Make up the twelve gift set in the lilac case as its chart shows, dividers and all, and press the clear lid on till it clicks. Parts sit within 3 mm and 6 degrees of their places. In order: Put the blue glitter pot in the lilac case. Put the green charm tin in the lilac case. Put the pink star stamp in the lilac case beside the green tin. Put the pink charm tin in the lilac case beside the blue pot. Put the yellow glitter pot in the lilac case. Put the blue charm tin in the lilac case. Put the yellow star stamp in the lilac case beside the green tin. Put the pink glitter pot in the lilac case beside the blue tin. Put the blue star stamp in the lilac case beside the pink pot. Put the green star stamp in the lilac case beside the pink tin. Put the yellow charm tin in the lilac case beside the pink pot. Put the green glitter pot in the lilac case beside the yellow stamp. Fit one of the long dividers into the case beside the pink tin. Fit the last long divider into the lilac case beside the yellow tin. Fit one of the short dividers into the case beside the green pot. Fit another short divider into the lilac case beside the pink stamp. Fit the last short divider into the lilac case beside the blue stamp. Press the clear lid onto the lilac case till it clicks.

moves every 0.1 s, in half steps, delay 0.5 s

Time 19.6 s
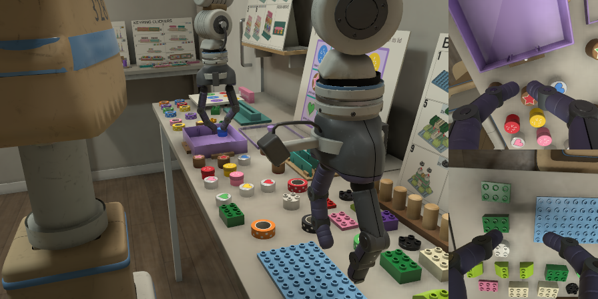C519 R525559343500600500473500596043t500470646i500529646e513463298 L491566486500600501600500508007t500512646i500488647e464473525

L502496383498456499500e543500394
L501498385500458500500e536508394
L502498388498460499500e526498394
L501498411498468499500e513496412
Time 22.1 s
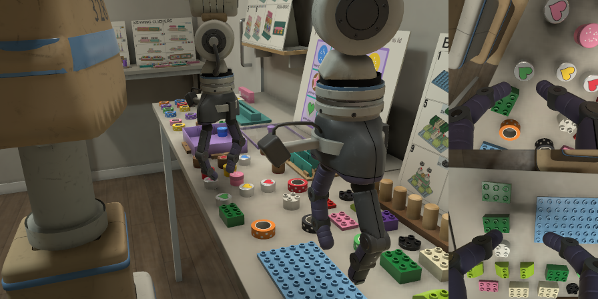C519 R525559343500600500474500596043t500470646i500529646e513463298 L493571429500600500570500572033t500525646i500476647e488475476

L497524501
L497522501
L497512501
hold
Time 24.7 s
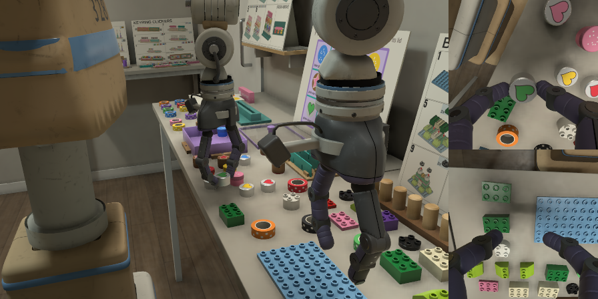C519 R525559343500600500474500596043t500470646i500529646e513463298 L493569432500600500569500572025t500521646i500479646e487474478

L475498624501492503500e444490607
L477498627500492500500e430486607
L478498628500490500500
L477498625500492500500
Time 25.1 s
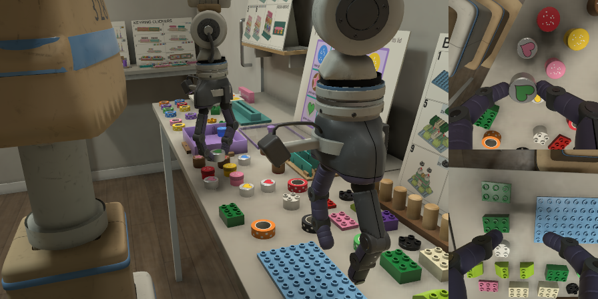C519 R525559343500600500474500596043t500470646i500529646e513463298 L490566451501600500565500576025t500521646i500479646e483471497

L477498627502492501500
L477498625502492501500
L479498626502490501500
L479498626500490500500
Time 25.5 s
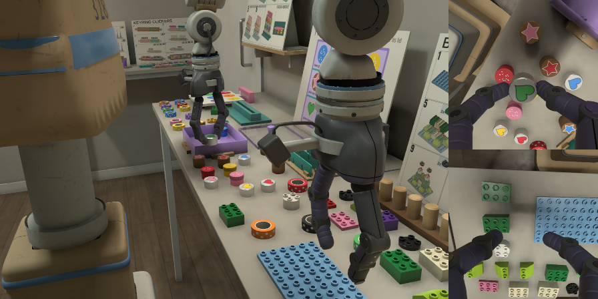C519 R525559343500600500474500596043t500470646i500529646e513463297 L486566477500600499561500579025t500521646i500479646e469469520

L480498618501492498500
L481502605503494499500
L485516581503496499500
L490540554502496501500
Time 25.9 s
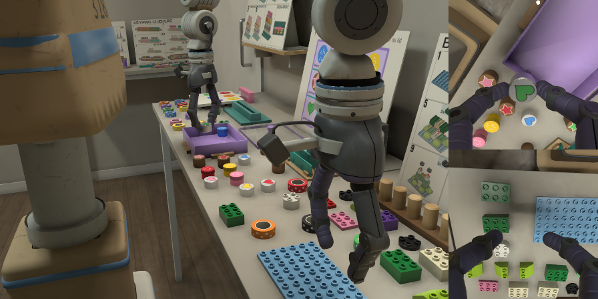C519 R525559343500600500474500596043t500470646i500529646e513463297 L482566500500600499557501582025t500521646i500479646e454469532

L495556528
L498558510
L497550501
L497534497
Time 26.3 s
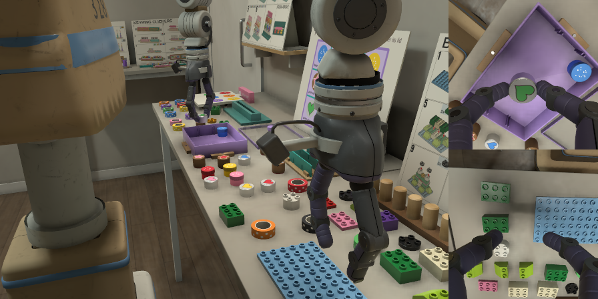C519 R525559343500600500474500596043t500470646i500529646e513463297 L479567523500600499552501585025t500521646i500479646e436470541

L497522497
Le503514499
hold
hold
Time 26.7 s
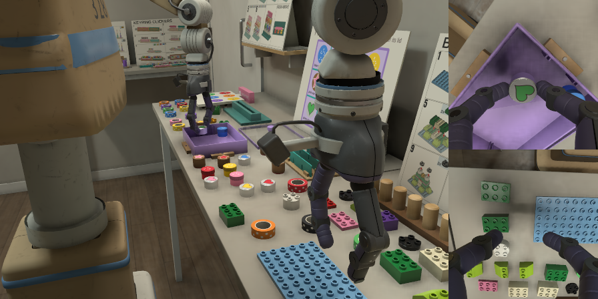C519 R525559343500600500473500596043t500470646i500529646e513463298 L478580529499600500551501586025t500521646i500479646e437476541

hold
hold
hold
L500498496
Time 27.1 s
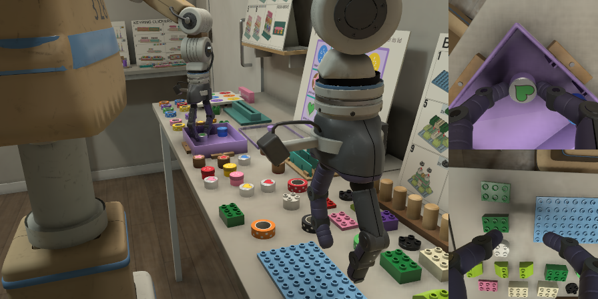C519 R525559343500600500473500596043t500470646i500529646e513463298 L478583529500600500551500586025t500521646i500479646e437479540

hold
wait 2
Lt500495499i500508498
Lt500499500i500501500
Lt500502500i500498500
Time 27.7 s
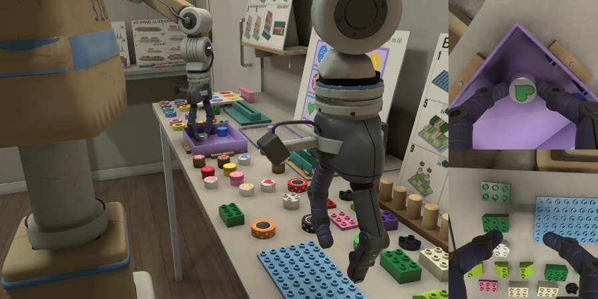C519 R525559343500600500474500596043t500470646i500529646e513464297 L478583528500600500551500586025t500521646i500479646e437479540

Lt500504500i500496500
Lt500504500i500496500
hold
Lt500502500
hold
L504496495t500501500
L514496488t500501500
L522496483
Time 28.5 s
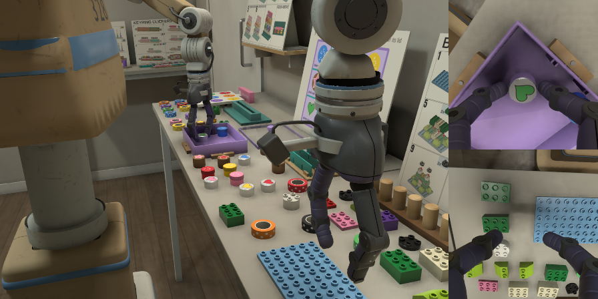C519 R525559343500600500474500596043t500470646i500529646e513464297 L478583528500600500551500586034t500525646i500474647e437479540

L525496482
L518496488
L507498494
L501498498
hold
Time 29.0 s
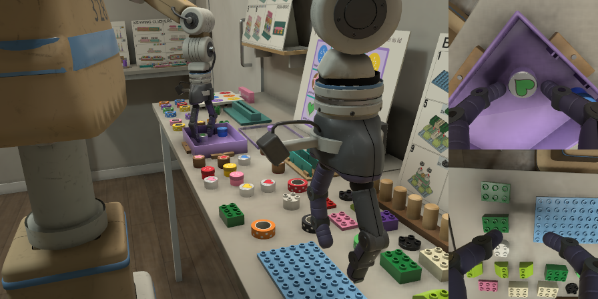C519 R525559343500600500474500596043t500470646i500529646e513464297 L481583527500600500551500586037t500527646i500474647e440479539

hold
hold
Lt500494500i500506500
Lt500488500i500512500
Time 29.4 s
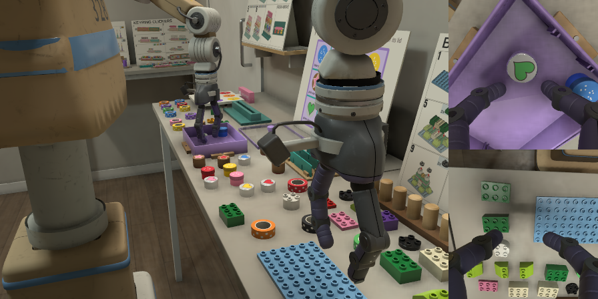C519 R525559343500600500473500596043t500470646i500529646e513464297 L483583525500600500551500586037t500527646i500474647e442479538

Lt500488500i500512500
Lt500498499i500502499
Lt500495498i500508497
Lt500498499i500503499
Lt500494499i500508498
Lt500492497i500511496
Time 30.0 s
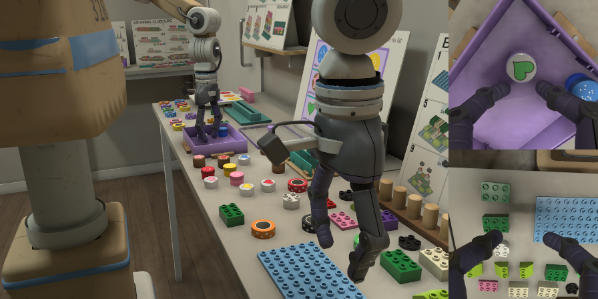C519 R525559343500600500474500596043t500470646i500529646e513464297 L483583525500600500551500586018t500517646i500483647e442479538

Lt500491497i500512495
Lt500502502i500497503
Lt500503502i500496503
Lt500505502i500494503
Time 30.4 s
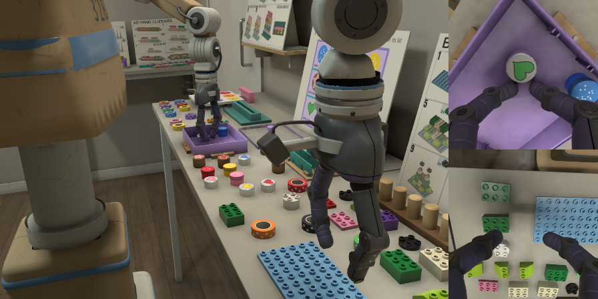C519 R525559343500600500473500596043t500470646i500529646e513464297 L483583525500600500551500586009t500513645i500488645e442479538

Lt500502501
Li500498501
L496496498
L490496502
L482498506
L479498508
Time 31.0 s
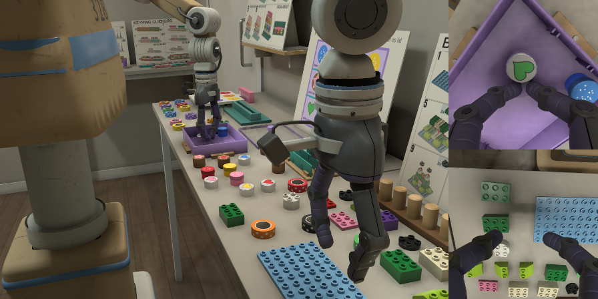C519 R525559343500600500474500596043t500470646i500529646e513464297 L483583525500600500551500586006t500512645i500490646e442479538

L476498511
L477496512
L478498510
L487498505
hold
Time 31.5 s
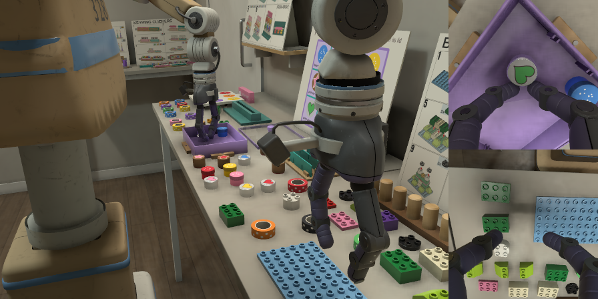C519 R525559343500600500473500596043t500470646i500529646e513464297 L481583526500600500551500586008t500513646i500488647e440479539

hold
L496496500
L493496501500498500500
L492496503
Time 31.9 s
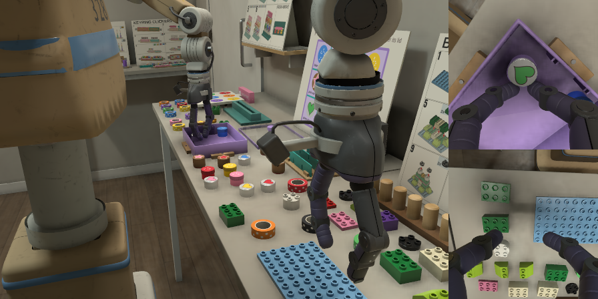C519 R525559343500600500474500596043t500470646i500529646e513464297 L478583528500600500551500586008t500513646i500488647e436479541

L495498502500496500500
L495498502
L493498501501496498500
L492496503
L492496503500498500500
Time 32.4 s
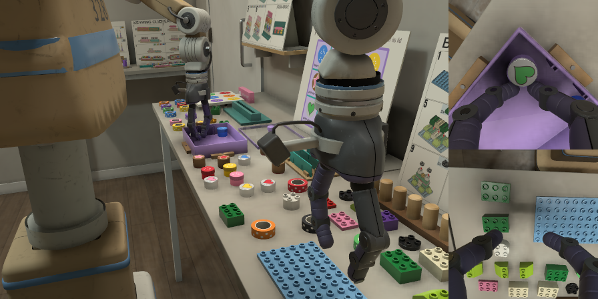C519 R525559343500600500473500596043t500470646i500529646e513464297 L477583529500600500551500586008t500513646i500488647e435479541

hold
hold
hold
L502486496
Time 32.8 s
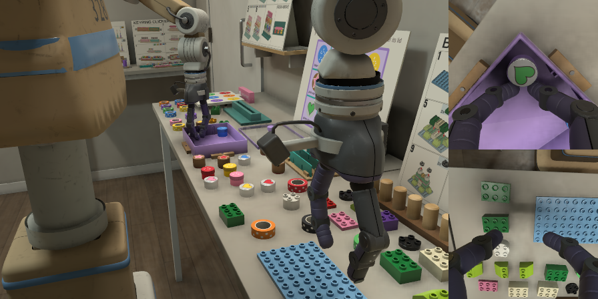C519 R525559343500600500474500596043t500470646i500529646e513464297 L475583530500600500548500588008t500513646i500488647e434479541

L502472496
L502450496
L501432494
L499430476500510500500
L502442455502520501500e512472498
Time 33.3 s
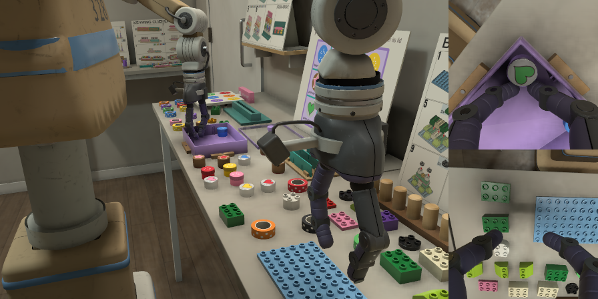C519 R525559343500600500474500596043t500470646i500529646e513464297 L475583530500600500548500588008t500513646i500488647e433479541

L503464427502534501500e538478488
L506484405499546502500
L505496385499556502500
L506498374499560502500
